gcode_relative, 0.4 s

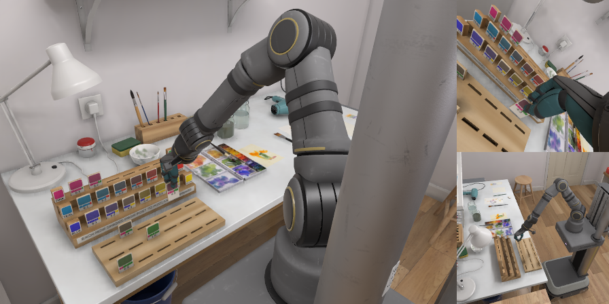R 518 -21 115, -1 0 -100, 100 -1 -1, 0, tips 13 33 104, 18 45 106, 3 45 106. Base. Camera -129 366 634, 64 -59 -49, -67 -75 2

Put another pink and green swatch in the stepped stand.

G91 G1 X74.3 Y41.0 Z22.1
